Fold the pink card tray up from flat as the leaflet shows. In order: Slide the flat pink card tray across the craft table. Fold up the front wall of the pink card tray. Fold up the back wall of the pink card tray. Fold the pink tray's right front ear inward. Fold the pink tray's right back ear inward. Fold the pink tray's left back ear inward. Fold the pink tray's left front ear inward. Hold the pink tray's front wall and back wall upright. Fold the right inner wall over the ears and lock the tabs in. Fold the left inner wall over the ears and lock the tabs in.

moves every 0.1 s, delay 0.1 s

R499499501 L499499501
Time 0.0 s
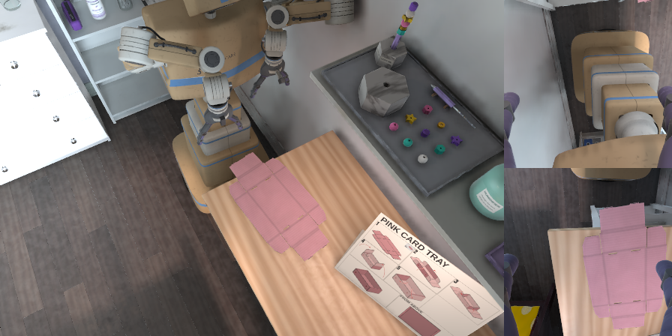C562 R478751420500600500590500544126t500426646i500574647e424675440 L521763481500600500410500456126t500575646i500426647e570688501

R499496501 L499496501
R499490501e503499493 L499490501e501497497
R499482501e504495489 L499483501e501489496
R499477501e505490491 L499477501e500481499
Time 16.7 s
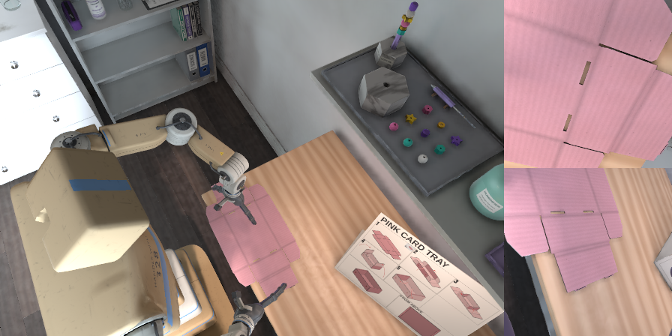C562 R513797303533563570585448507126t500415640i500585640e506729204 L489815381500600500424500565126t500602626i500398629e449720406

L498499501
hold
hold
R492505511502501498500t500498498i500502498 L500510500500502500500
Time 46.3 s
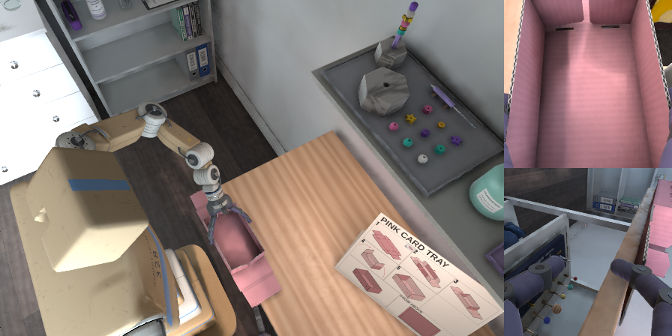C562 R512832290476539589479408534043t500470646i500529646e503749217 L487811356534575443414500449126t500580644i500422644e420741426

R498471505499497501500
R497465509497495501500i500502501
R496462514495493500500
R496462520493493499500
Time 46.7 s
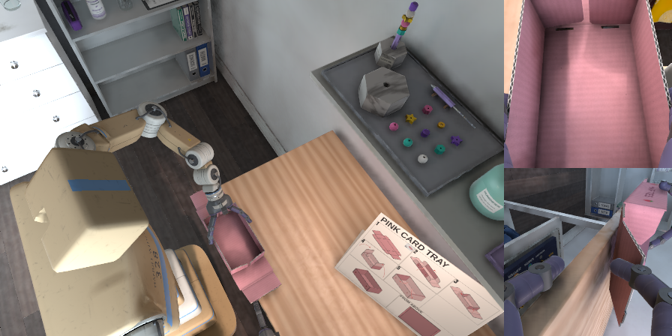C562 R511818293470543585478410537043t500470646i500529647e509736212 L487811356534574443414500449126t500580644i500421644e420741426

R497466525491493499500
R498469529488493498500i500502500
R498472533486494496500e520475520
R497477535486495495500
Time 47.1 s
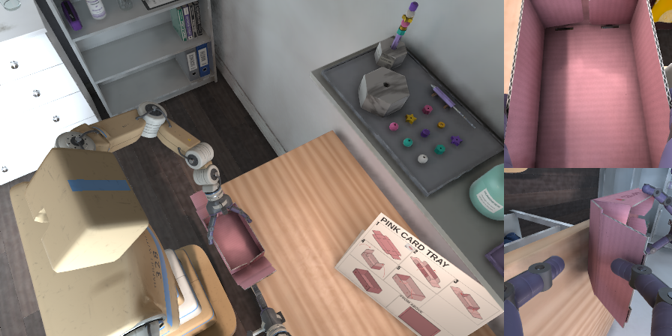C562 R511806305465557574471418549044t500470646i500530647e516725216 L487811356534574443414500449126t500581643i500421644e420740426

R497480535485495494500 L497505500
R493483534484496494500
R489488532484497494500
R486493528486498494500
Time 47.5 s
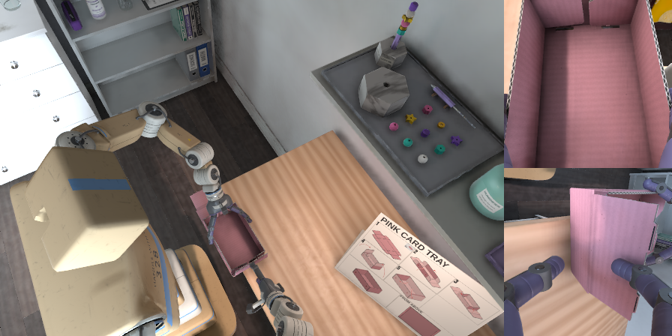C562 R509800319466575557461433564044t500470646i500530647e524718231 L487811356534574443414500449126t500580644i500421644e420740426

R485497525489499493500
R486503521491500494500
R487508519492500495500i500502501
R490512515492500495500i500504501e501499536
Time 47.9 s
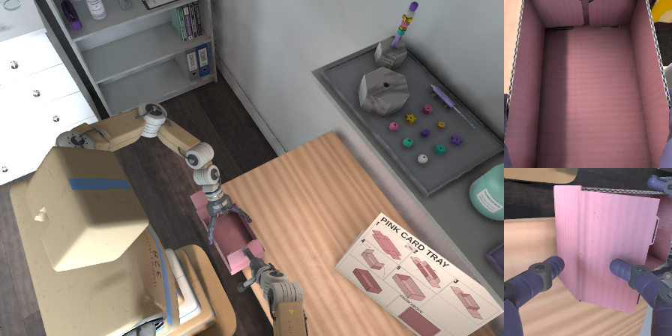C562 R503802328473585545456447573041t500470646i500528646e526717247 L487811356534574443414500449126t500580644i500421644e420740426

R492514511492500495500
R494513507490500494500i500505501
R495512504489500494500i500505501
R497510503489500493500
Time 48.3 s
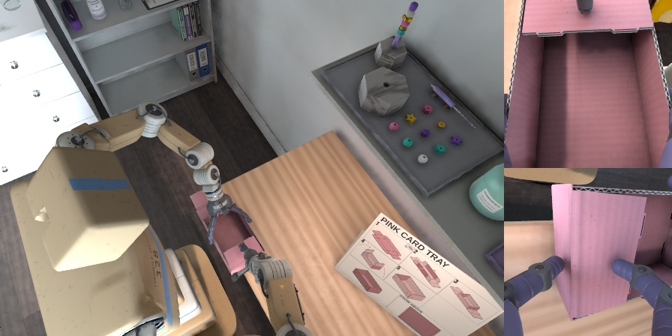C562 R501808331481593531452464580046t500470646i500532647e526716261 L487811356534574443414500449126t500580644i500421644e420741426

R498510502489500493500i500502501
R498510501490500494500i500500501
R498510500492500495500i500499501
R498510500492500495500i500498500
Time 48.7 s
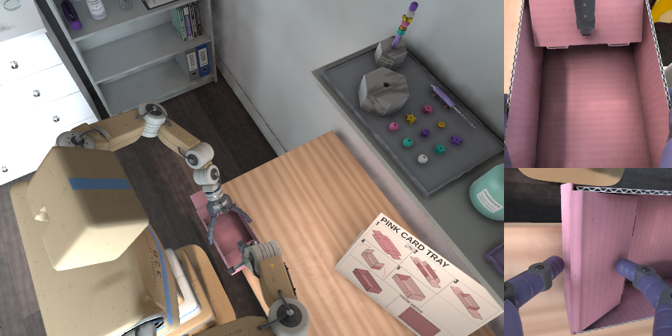C562 R501812331488597519449477583047t500470646i500533647e523716273 L487811356534574443414500449126t500580644i500421644e420741426

R498508500492500495500
R499504500495500496500i500499500
R499501500
hold
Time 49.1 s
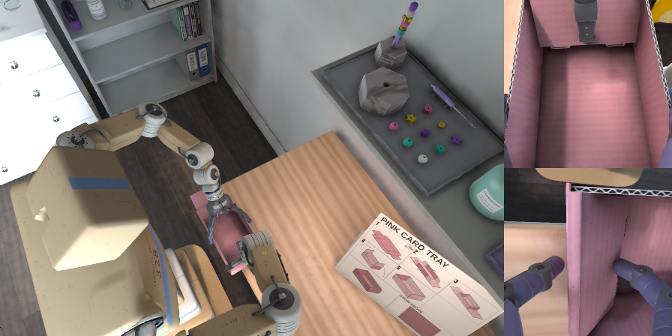C562 R501814331493599512448486584044t500470646i500530647e520716279 L487811356534574443414500449126t500580644i500421644e420741426

Ri500500501
Rt500504500
R499500500i500501500
R498500501t500504500i500501500
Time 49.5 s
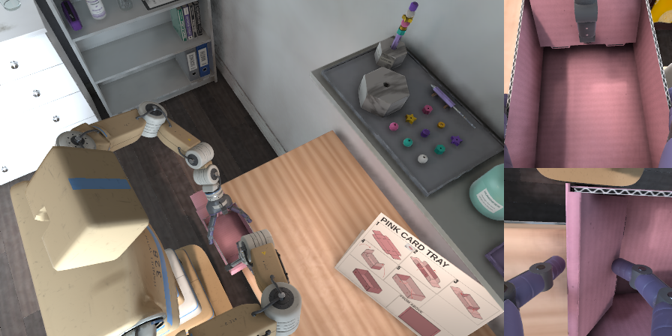C562 R501814332493599512448486584041t500472646i500530647e520717279 L487811356534574443414500449126t500580644i500421644e420741426

Rt500501500i500498500
Rt500505499i500490498
R499500499t500506498
R500500498t500507498i500491498
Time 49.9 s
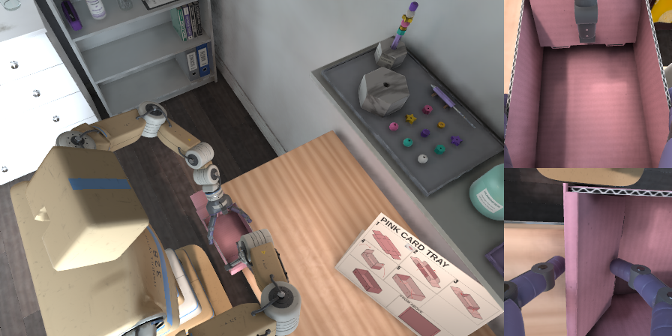C562 R501814332493599512448486584038t500473646i500527646e520717280 L487811356534574443414500449126t500580644i500421644e420741426

R501500497t500508498i500491498
R501499497t500509498i500490497
R500499497t500509498i500488497
R500499498t500509498i500487497
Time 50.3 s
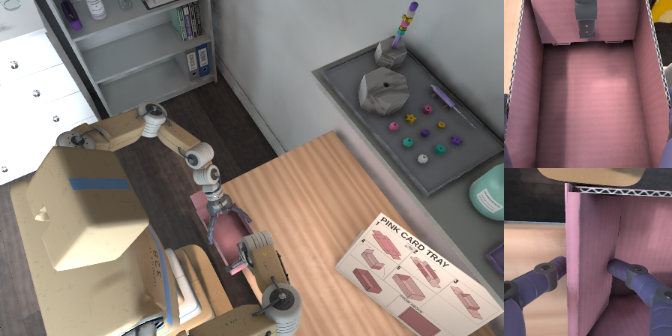C562 R502815331493599512448486584031t500476645i500524646e520717279 L487811356534574443414500449126t500580644i500421644e420741426

R500499497t500510497i500486496
R501499497t500511497i500486496
R501499497t500512497i500485496
R501498497t500512497i500485495
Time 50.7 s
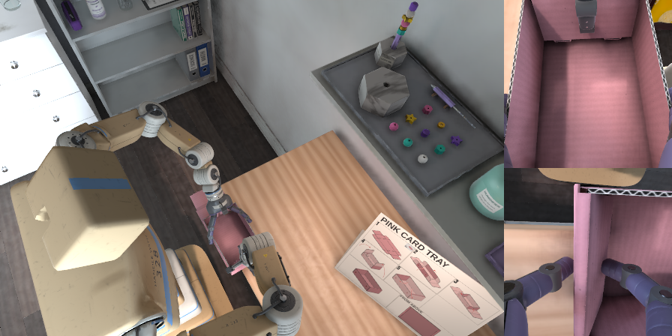C562 R502815330493599512448486584019t500482644i500517645e521717278 L487811356534574443414500449126t500580644i500421644e420741426

R501498497t500512496i500485494
R501498497501500501500t500513495i500485494
R500497497505500503500t500513495i500485494
R500496497509500506500t500512495i500485494
